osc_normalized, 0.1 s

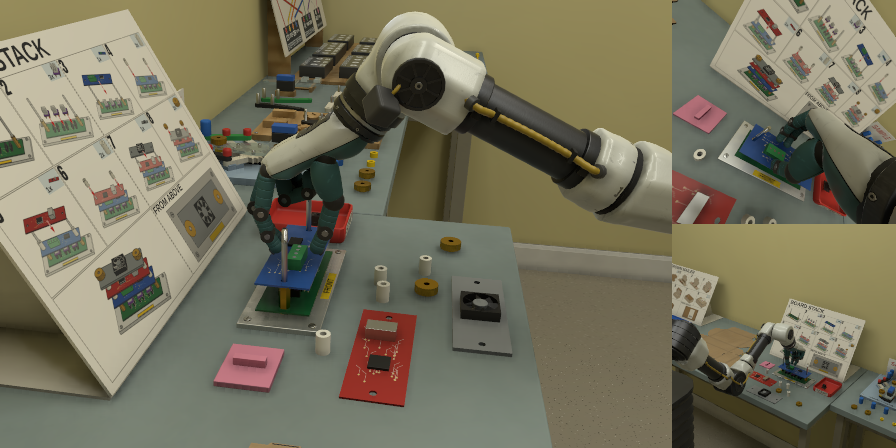R 649 -284 68, 2 0 -100, 99 -15 2, 27, tips 15 25 125, 24 67 126, 6 67 125, -10 42 57, -22 41 52. Base. Camera 613 376 372, -1 -92 -40, -100 -1 3

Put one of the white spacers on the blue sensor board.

[-0.001, 0.001, 0.090, 0.000, 0.000, 0.000, 0.44, 0.000, 0.000, 0.000, 0.000, -0.007, 0.000, 0.000, 0.000, 0.000, 0.000, 0.000, 0.000, 0.002, -0.003, 0.010, 0.000, 0.000, 0.000]
